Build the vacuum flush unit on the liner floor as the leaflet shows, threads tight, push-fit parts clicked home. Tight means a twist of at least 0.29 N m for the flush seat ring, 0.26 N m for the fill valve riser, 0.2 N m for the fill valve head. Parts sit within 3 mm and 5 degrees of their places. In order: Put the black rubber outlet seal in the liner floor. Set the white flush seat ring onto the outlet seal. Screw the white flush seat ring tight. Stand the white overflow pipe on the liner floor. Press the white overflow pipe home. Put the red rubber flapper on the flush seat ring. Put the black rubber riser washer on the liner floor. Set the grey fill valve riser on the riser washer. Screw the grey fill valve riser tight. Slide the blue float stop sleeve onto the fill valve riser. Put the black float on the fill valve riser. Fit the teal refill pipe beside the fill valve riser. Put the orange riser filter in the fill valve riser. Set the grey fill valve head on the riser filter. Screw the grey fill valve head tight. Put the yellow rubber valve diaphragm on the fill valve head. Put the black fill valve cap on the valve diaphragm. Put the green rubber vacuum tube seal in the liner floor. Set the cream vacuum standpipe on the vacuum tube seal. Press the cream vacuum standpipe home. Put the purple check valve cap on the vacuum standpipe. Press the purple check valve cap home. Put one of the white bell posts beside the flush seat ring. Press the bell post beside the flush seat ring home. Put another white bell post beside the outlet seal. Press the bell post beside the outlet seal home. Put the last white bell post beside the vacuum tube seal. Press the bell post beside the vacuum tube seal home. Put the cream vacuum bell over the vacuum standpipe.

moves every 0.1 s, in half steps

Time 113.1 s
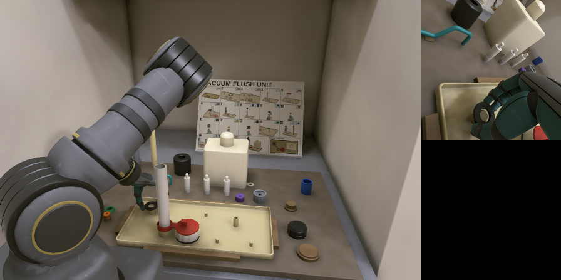C523 R460622421500600500586500551030t513517605i518560605m503559606e488524371

R500514500
R500514500t499506499
R500514500
R502512501
R502512501
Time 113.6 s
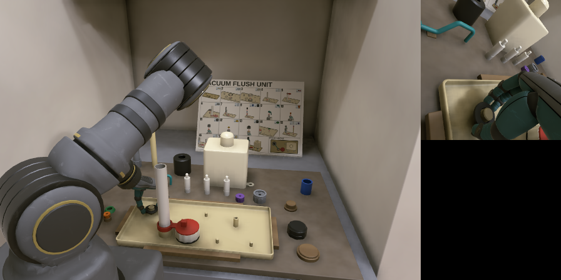C523 R460625421500600500586500551030t512517605i518560605m503559606e488526372

R502512501
hold
R501506498
hold
hold
